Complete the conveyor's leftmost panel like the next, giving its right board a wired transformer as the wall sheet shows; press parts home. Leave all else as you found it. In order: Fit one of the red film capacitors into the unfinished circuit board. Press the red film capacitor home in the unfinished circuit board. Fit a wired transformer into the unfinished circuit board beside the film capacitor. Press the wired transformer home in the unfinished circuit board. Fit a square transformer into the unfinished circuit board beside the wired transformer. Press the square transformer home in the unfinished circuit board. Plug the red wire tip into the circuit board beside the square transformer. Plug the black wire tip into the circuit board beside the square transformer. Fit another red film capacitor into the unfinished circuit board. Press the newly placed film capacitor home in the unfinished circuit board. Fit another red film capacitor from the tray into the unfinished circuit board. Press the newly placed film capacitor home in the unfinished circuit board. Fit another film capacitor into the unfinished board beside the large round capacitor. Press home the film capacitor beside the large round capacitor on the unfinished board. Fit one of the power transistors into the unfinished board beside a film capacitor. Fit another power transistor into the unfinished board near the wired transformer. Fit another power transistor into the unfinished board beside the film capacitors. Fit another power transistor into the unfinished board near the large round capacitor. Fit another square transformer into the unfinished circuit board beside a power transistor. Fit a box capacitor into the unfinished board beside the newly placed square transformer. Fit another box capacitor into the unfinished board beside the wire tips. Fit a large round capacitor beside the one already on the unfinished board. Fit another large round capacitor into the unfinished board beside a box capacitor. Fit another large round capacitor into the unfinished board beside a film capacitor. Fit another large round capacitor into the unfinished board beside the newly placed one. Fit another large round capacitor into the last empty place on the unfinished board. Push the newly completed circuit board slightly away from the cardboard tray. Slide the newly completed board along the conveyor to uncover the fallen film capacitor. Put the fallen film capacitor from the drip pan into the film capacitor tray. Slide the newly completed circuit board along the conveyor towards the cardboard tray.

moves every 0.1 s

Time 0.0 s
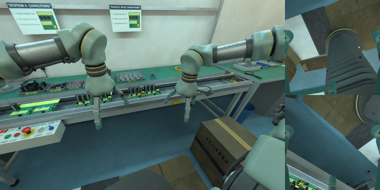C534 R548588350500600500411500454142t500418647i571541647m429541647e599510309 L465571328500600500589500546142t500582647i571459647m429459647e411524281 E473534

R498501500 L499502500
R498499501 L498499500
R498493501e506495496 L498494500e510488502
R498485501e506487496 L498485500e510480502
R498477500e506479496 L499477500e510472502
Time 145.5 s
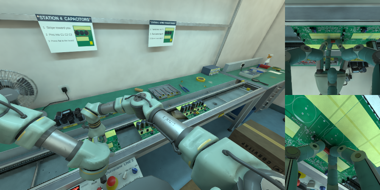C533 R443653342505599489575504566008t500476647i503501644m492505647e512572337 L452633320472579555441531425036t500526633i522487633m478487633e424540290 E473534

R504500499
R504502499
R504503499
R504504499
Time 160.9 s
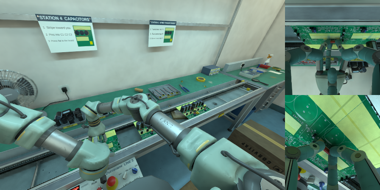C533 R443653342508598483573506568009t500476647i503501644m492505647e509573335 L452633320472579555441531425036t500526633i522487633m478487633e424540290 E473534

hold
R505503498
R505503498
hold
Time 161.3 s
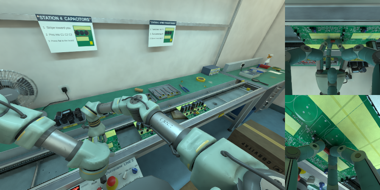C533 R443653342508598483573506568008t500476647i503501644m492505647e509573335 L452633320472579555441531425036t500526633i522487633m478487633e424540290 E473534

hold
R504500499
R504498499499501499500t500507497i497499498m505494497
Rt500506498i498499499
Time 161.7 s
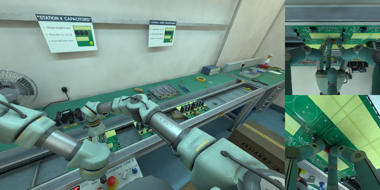C533 R443653342508598483573506568008t500476647i503501644m492505647e509573335 L452633320472579555441531425036t500526633i522487633m478487633e424540290 E473534

R505500499i498500499
R505502499
R505503499
R505504498
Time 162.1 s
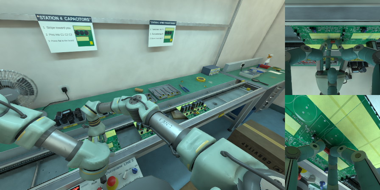C533 R443653342509598482573506568008t500476647i503501644m492505647e508573335 L452633320472579555441531425036t500526633i522487633m478487633e424540290 E473534

hold
hold
R505502498
Ri499499499m504494497
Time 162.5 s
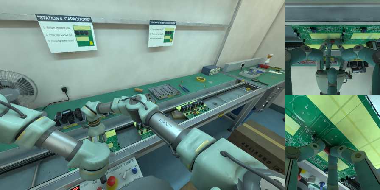C533 R443653342509598482573506568008t500476647i503501644m492505647e508574335 L452633320472579555441531425036t500526633i522487633m478487633e424540290 E473534

hold
hold
R505500498t500507498i496498498m506493496
R505499498500499500500t500507497
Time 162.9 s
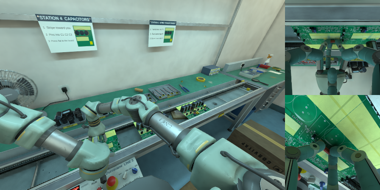C533 R443653342509598482573506568008t500476647i503501644m492505647e508574335 L452633320472579555441531425036t500526633i522487633m478487633e424540290 E473534

Ri497499498m505493496
Rt500505498i499500500m504494497
hold
R505502498
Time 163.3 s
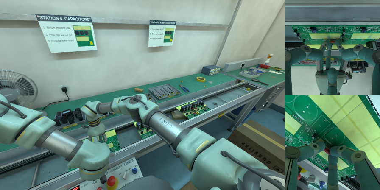C533 R443653342509598482573506568008t500476646i503501644m492505647e508573335 L452633320472579555441531425036t500526633i522487633m478487633e424540290 E473534

R505503498i498500499
R505504498
hold
hold
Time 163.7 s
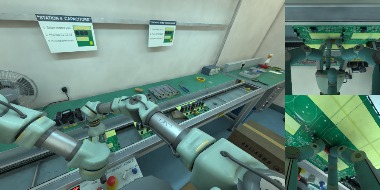C533 R443653342509598482573506568008t500476646i503501644m492505647e508574335 L452633320472579555441531425036t500526633i522487633m478487633e424540290 E473534

R504503498
hold
Rt500506498i498499498
R505503498i497498498m506493496
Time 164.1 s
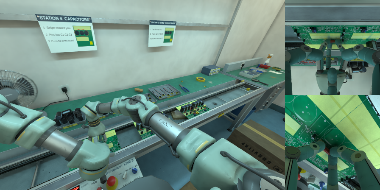C533 R443653342509598482573506568008t500476646i502501644m492505647e508574335 L452633320472579555441531425036t500526633i522487633m478487633e424540291 E473534

Rt500507497i496498497m507492495
hold
Ri497498498
Rt500506498
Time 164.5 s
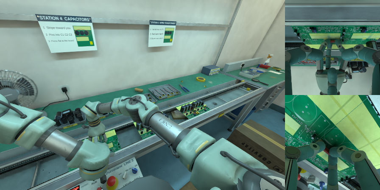C533 R443653342509598482573506568008t500476646i502501643m492505647e508574335 L452633320472579555441531425036t500526633i522487633m478487633e424540291 E473534

R504499498
R504496498
Ri498500499m505493496
R505498499t500505498i499500500m505494497
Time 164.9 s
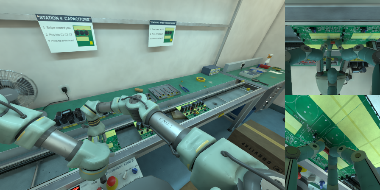C533 R443652342509598482573506568008t500476646i502501643m492505647e508573335 L452633320472579555441531425036t500526633i522487633m478487633e424540290 E473534

hold
hold
R505501498
hold
R504502498501500498500
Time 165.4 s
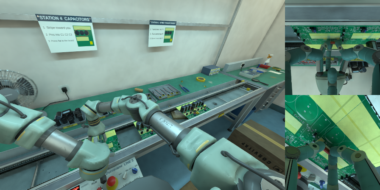C533 R443652342509598482573506568008t500476646i503501644m492505647e509573335 L452633320472579555441531425036t500526633i522487633m478487633e424540290 E473534

R504503498502501497500
R504504497502501497500
R505504497
hold
